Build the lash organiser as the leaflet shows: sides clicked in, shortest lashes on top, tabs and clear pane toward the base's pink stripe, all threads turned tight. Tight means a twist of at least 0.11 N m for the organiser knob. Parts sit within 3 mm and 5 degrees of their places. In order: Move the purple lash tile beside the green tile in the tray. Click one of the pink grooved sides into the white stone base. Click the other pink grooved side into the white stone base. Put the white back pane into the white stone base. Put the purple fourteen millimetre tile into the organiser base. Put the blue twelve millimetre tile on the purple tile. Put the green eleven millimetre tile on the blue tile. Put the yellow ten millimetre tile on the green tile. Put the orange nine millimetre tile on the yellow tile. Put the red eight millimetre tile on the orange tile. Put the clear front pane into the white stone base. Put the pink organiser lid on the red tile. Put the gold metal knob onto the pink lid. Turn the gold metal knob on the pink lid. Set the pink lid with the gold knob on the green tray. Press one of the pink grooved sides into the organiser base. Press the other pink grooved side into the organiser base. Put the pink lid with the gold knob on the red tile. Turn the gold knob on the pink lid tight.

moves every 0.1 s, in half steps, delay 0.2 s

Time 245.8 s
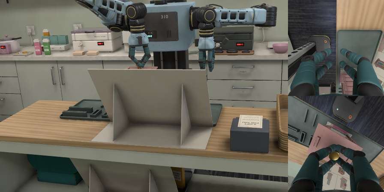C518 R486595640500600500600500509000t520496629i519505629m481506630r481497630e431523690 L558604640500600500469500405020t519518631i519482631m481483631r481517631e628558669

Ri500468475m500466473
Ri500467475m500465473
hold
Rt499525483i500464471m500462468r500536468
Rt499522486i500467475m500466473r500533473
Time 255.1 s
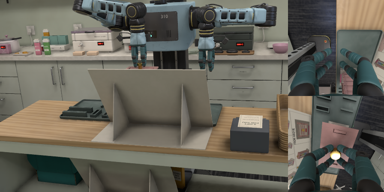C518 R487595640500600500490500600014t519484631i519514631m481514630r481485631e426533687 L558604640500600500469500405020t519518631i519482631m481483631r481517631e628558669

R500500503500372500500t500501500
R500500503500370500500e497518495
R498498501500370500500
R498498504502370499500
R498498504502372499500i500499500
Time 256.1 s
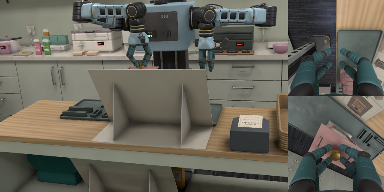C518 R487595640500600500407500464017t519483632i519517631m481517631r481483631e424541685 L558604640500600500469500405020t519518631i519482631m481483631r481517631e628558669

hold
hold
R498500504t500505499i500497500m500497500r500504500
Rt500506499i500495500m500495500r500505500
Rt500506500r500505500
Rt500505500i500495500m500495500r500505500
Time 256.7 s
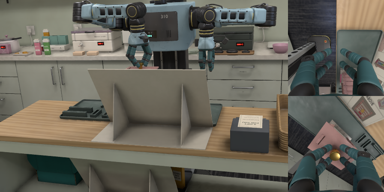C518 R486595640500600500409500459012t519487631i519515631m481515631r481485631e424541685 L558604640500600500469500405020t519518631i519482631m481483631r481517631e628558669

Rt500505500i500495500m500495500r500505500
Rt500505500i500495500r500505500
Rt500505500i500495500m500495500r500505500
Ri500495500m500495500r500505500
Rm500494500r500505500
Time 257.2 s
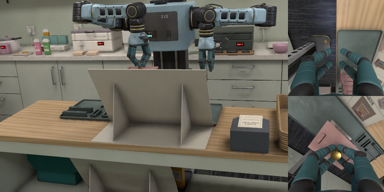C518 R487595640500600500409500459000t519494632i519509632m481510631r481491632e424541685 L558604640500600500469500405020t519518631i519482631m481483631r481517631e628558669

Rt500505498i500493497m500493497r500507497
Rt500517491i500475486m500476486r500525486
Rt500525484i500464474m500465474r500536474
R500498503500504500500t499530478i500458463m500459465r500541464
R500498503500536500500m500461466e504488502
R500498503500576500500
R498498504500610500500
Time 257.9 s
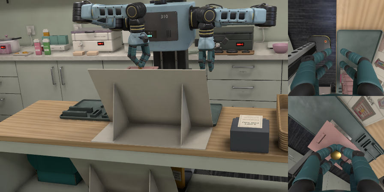C518 R487595640500600500407500464000t519497630i519506631m481505630r481495631e424541685 L558604640500600500469500405020t519518631i519482631m481483631r481517631e628558669

R498500504500624500500
R498500504500630500500
R500500503500630500500
R500500503498630501500
R498500501498630501500e508476504
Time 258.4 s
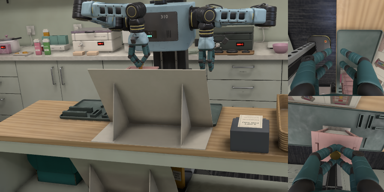C518 R486595640500600500409500540000t519497630i519506631m481505630r481496630e425537686 L558604640500600500469500405020t519518631i519482631m481483631r481517631e628558669

R498500501500630500500
R498500501500630500500
R500500503500630500500
R500500503500630500500
R500500503500630500500e512474506
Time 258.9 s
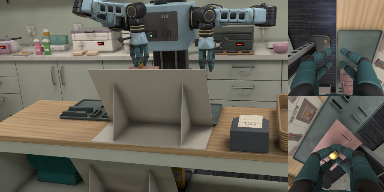C518 R486595640500600500482500598000t519497630i519506631m481505630r481496630e426533687 L558604640500600500469500405020t519518631i519482631m481483631r481517631e628558669

R497498502500630500500
R497498502500628500500
R497498502500628500500
R500498503500628500500
R500500503500628500500
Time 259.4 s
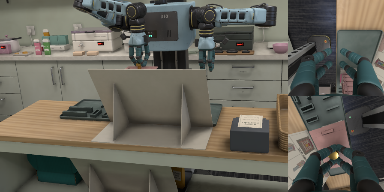C518 R487595640500600500571500571000t519497630i519506631m481505630r481496630e428527689 L558604640500600500469500405020t519518631i519482631m481483631r481517631e628558669

R500500503500596500500
hold
R498498504500518500500
Rt500524483i500462470m500465472r500535471
Rt500519488i500468478m500472480r500529479
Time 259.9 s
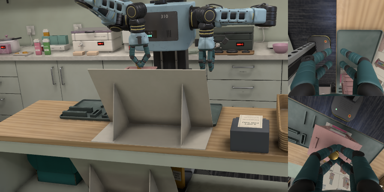C518 R487595640500600500600500508000t519497630i519506631m481505630r481496630e430524690 L558604640500600500469500405020t519518631i519482631m481483631r481517631e628558669

Rt500516491i500473483m500476485r500524484
Rt499511493i500479487m500482489r500519488
Rt499499498i500494495m500496496r500504496
R497500502t499488501i500508500m500509501r500491500
Rt499487501i500511500m500512501r500488500
Ri500510501r500488501
Rt499490502r500490501
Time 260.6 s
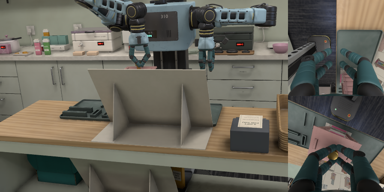C518 R487595640500600500600500507001t519492629i519509630m481508630r481492630e430524690 L558604640500600500469500405020t519518631i519482631m481483631r481517631e628558669

Rt499492502r500492501
R496502501500498500500t499493502m500501500r500493502
R496502501500466500500t499493502r500493502
R496502501500422500500
R494504502500388500500
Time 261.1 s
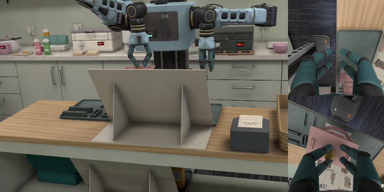C518 R487594640500600500599500512017t519484630i519517631m481517631r481483630e430524689 L558604640500600500469500405020t519518631i519482631m481483631r481517631e628558669

R496502501500374500500e490524493
R496502501500370500500r500499501
R497502500502368499500t498495501r500501500
R500500503502370499500t499502499i500497499m500497499r500503499
R501498504500370500500t500509497i500492497m500492497r500509496
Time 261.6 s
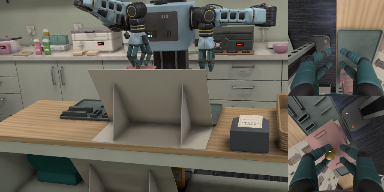C518 R486595640499600500561500579022t518479632i519517631m481517631r481478632e428529688 L558604640500600500469500405020t519518631i519482631m481483631r481517631e628558669

R501498504499370498500t501513496i500486495m500486495r500515495
R498498504499370498500t501501500i500500501m500500501r500502500e494518495
R497500502499370498500i500506502m500506502r500498502
R498500504500372500500i500509503m500509503
R500500503500372500500t500498501
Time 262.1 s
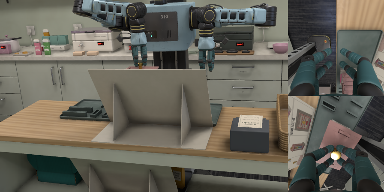C518 R487595640500600500469500595007t519487630i519510629m481510629r481487629e426534687 L558604640500600500469500405020t519518631i519482631m481483631r481517631e628558669

R500498503500370500500
R500498503500370500500m500501500
R498500504499370498500
R498500504499370498500
R497500502500374500500e498512497
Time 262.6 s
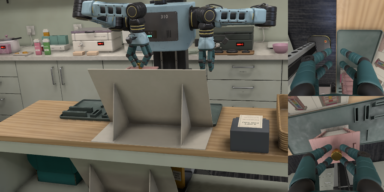C518 R487594640500600500402500518018t519483631i519517631m481517631r481483631e425539685 L558604640500600500469500405020t519518631i519482631m481483631r481517631e628558669

R498498501500406500500
R500498503500448500500
hold
hold
hold
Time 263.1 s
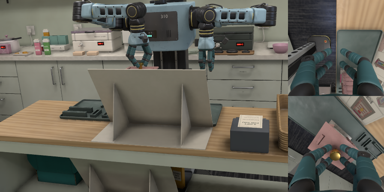C518 R487594640500600500409500459018t519483631i519517631m481517631r481483631e424540685 L558604640500600500469500405020t519518631i519482631m481483631r481517631e628558669

hold
Rt500505500i500495500m500496500r500505500
hold
Rt500505500i500495500m500496500r500505500
Rt500505500i500495500m500496500r500505500
Rt500505500i500495500m500496500r500505500
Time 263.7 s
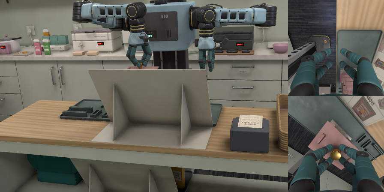C518 R487594640500600500409500458008t519488631i519512631m481514631r481488631e424540685 L558604640500600500469500405020t519518631i519482631m481483631r481517631e628558669

Rt500505500i500495500m500496500r500505500
Rt500506500i500495500m500496500r500506500
Ri500495500m500495500
Rm500495500
Rt500502499m500494500
Rt500507497i500489495m500490496r500511495
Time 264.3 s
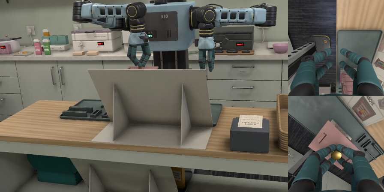C518 R487594640500600500409500458000t519494632i519508632m481509632r481492632e424540685 L558604640500600500469500405020t519518631i519482631m481483631r481517631e628558669

Rt500515492i500477488m500479489r500523488
Rt500523486i500467477m500469478r500533477
Rt499524484i500463473m500466475r500536473
R500500503500506500500t499526482i500461468m500464471r500538469
R500500503500542500500t499528479i500457462m500461466r500541463
R498500501500584500500
R497500502500614500500
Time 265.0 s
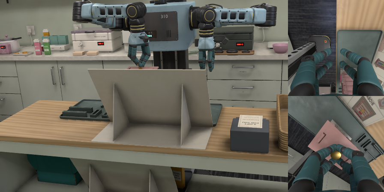C518 R487595640500600500407500464000t519497630i519506632m481506630r481496631e425540685 L558604640500600500469500405020t519518631i519482631m481483631r481517631e628558669

R497500502500626500500
R500500503500630500500
R500500503498630501500e506478505
R500500503498630501500
R500500503500630500500
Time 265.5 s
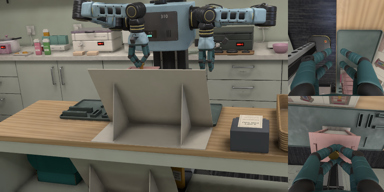C518 R486595640500600500414500552000t520497630i519506632m481506631r481497631e425537686 L558604640500600500469500405020t519518631i519482631m481483631r481517631e628558669

R500500503500630500500
R500498503500630500500
R500498503500628500500e509476506
R498500501500628500500
R498500501500630500500
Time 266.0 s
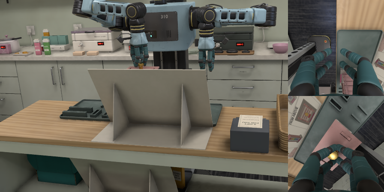C518 R487595640500600500485500599000t519498630i519506632m481506631r481497631e426533687 L558604640500600500469500405020t519518631i519482631m481483631r481517631e628558669

R500500503500630500500
R497500502500630500500
R498498504500628500500
R497498502500630500500e516470508
R500498503500622500500
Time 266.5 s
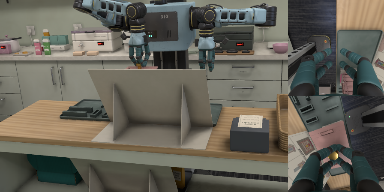C518 R487595640500600500573500569000t519498630i519506632m481506631r481497631e428528688 L558604640500600500469500405020t519518631i519482631m481483631r481517631e628558669

R498498501500586500500
R500500503500544500500
R497500502
hold
Rt499523485i500462471m500466474r500535472
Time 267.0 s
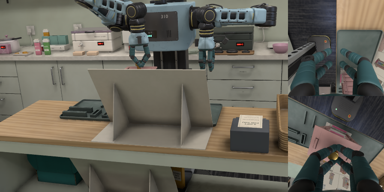C518 R487595640500600500600500509000t519498630i519506632m481506631r481497631e430524690 L558604640500600500469500405020t519518631i519482631m481483631r481517631e628558669

Rt499520487i500466475m500470478r500531476
Rt499513492i500475483m500478485r500522484
Rt500498499i500494495m500496496r500503496
Rt500487501i500509499m500509500r500488500
Rt500487502i500510500m500511501r500487501
hold
Rt499493501r500490501
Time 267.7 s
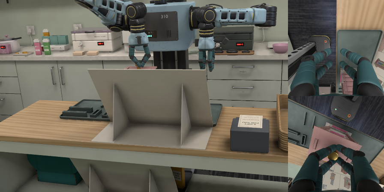C518 R487595640500600500600500509002t519491630i519509630m481509630r481493630e430524690 L558604640500600500469500405020t519518631i519482631m481483631r481517631e628558669

Rt499494500r500491501
R497502502500494500500t499495500m500501500r500491501
R497502502500458500500t499495501r500492502
R497500502500416500500r500492502
R494502502500386500500t499497501i500499500m500499500r500495502
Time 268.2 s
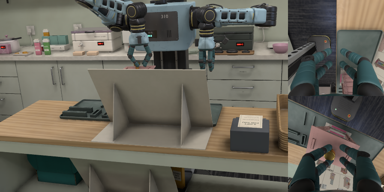C518 R487595640500600500599500511017t519483630i519516631m481517631r481485630e430524689 L558604640500600500469500405020t519518631i519482631m481483631r481517631e628558669

R496502501500374500500t500502499i500494498m500494498r500505499
R496502501500370500500t500505498i500489496m500489496r500514496
R498500501500370500500m500489496r500514496
R500498503499370498500t500498501i500505501m500504501r500499501
R501498504500372500500m500508503
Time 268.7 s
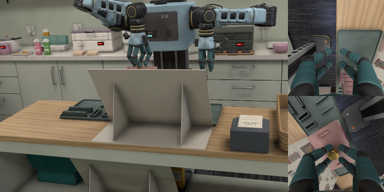C518 R486595640500600500557500582009t519486629i519511629m481511629r481487629e427530688 L558604640500600500469500405020t519518631i519482631m481483631r481517631e628558669

R498500504500372500500i500510503r500491503e494520495
R497500502500372500500i500505501r500496501
R498500501500370500500i500502500
R500498503500370500500
R500498503500370500500
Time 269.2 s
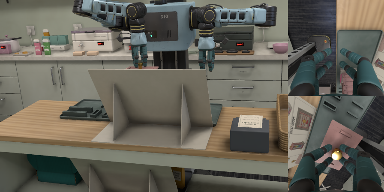C518 R487595640500600500465500594018t519483631i519518631m481517631r481483631e426535686 L558604640500600500469500405020t519518631i519482631m481483631r481517631e628558669

R498498504499372498500
R498498504499372498500e495516496
R498500504500372500500
R500500503500372500500
R500500503500378500500
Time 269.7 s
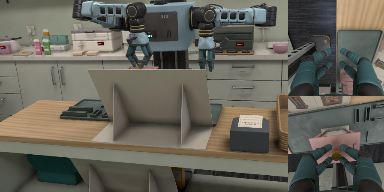C518 R487594640500600500403500524018t519483631i519518631m481517631r481483631e425539685 L558604640500600500469500405020t519518631i519482631m481483631r481517631e628558669

R500498503500414500500
R497500502500454500500
hold
hold
R500498503
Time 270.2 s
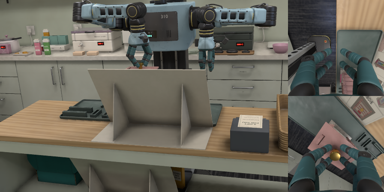C518 R486595640500600500409500459018t519483631i519518631m481517631r481483631e424541685 L558604640500600500469500405020t519518631i519482631m481483631r481517631e628558669

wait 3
R500498503
hold
hold
Rt500504500i500496500m500495500r500505500
hold
Rm500495500r500505500
Rt500504501i500496501m500495500r500505500
Rt500504501i500496501m500495500r500505500
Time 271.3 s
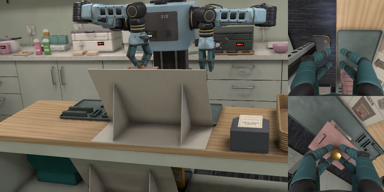C518 R487594640500600500409500458011t519487631i519514631m481512631r481487631e424541685 L558604640500600500469500405020t519518631i519482631m481483631r481517631e628558669

Rt500504500i500496500m500495500r500505500
Rt500506500i500494500m500494500r500505500
Rt499506500i500494500r500505500
hold
R500500503t500507497i500490496m500489495r500510496
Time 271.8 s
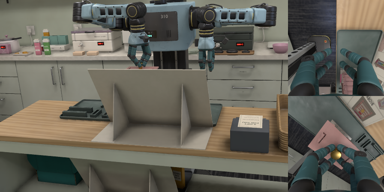C518 R487594640500600500409500458000t519493632i519509632m481508632r481493632e424541685 L558604640500600500469500405020t519518631i519482631m481483631r481517631e628558669

Rt500518490i500475485m500473484r500526485
Rt500524485i500466476m500465475r500534476
R500500503500524500500t499530478i500458463m500457462r500542462
R500498503500564500500t499528479r500542463
R500498503500602500500m500459463e503482505
R498500504500622500500i500459464
